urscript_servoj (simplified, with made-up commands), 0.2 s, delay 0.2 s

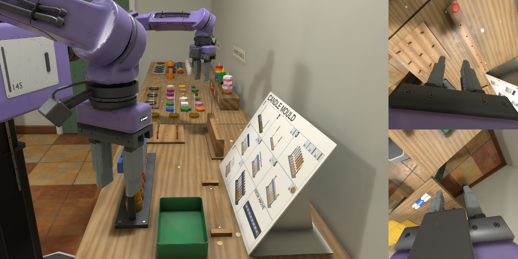R joints 134 29 21 69 118 87 80, 601 -348 255, 0 0 -100, 99 -13 0, 42. L joints 136 72 47 88 -40 -112 -64, 495 472 254, 0 -1 -100, 92 -39 0, 34. Torso joints 763. Base. Camera 826 -711 498, -27 90 -35, 95 30 2
right: servoj([2.3445, 0.4978, 0.3690, 1.2129, 2.0622, 1.5102, 1.3926])
right: rq_move(140)
left: servoj([2.3691, 1.2510, 0.8274, 1.5444, -0.6971, -1.9566, -1.1244])
left: rq_move(164)
set_torso([0.763])
set_base([0.000, 0.000, 0.0000])

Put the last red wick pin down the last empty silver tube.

right: servoj([2.3465, 0.4977, 0.3684, 1.2130, 2.0618, 1.5123, 1.3915])
left: servoj([2.1994, 1.1865, 0.8784, 1.1967, -0.7225, -1.8925, -1.4349])
